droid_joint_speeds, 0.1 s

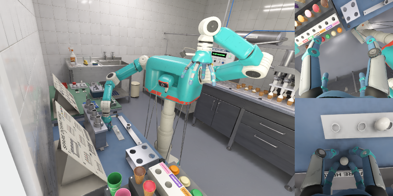R joints 43 46 -69 81 62 -66 23, 440 -296 15, 1 0 -100, 93 37 1, 37, tips 0 -25 123, 26 0 123, 0 25 123, -25 0 123. L joints 100 77 -59 99 -63 115 -38, 391 322 572, 0 0 -100, 0 -100 0, 126, tips 0 73 123, 73 0 123, 0 -73 123, -73 0 123. Torso joints 553. Base. Camera 1037 540 736, -73 -56 -39, -63 77 8

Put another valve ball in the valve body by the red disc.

[0.00, 0.00, 0.00, 0.00, 0.00, 0.00, 0.00, 0.77, 0.000, 0.000, 0.000, 0.000, 0.000, 0.000, 0.000, 0.000, 0.000, 0.000, 0.000, 0.000, 0.00, 0.00, 0.00, 0.00, 0.00, 0.00, 0.00, 0.00, 0.000, 0.000, 0.000, 0.000, 0.000, 0.000, 0.000, 0.000, 0.000, 0.000, 0.000, 0.000, 0.000, 0.000, 0.000, 0.00]
